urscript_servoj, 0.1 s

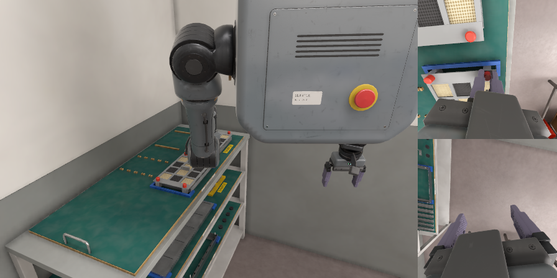R joints 74 51 -120 131 -57 -46 160, 283 -220 101, 20 0 -98, 1 -100 0, 94. L joints 19 1 2 75 0 -95 -37, 544 263 61, 0 0 -100, -58 -81 0, 15. Torso joints 536. Base. Camera -570 177 656, 91 7 -41, 6 -100 -3
servoj([1.2866, 0.8854, -2.0928, 2.2805, -0.9972, -0.7959, 2.8009]) # right
rq_move(0) # right
servoj([0.3389, 0.0118, 0.0294, 1.3163, 0.0022, -1.6538, -0.6534]) # left
rq_move(214) # left
set_torso([0.536])
set_base([0.000, 0.000, 0.0000])

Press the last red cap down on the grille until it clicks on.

servoj([1.2861, 0.8841, -2.0924, 2.2791, -0.9967, -0.7957, 2.8009]) # right
servoj([0.3409, 0.0127, 0.0312, 1.3090, 0.0013, -1.6486, -0.6545]) # left
rq_move(184) # left
set_base([0.000, 0.000, -0.0002])
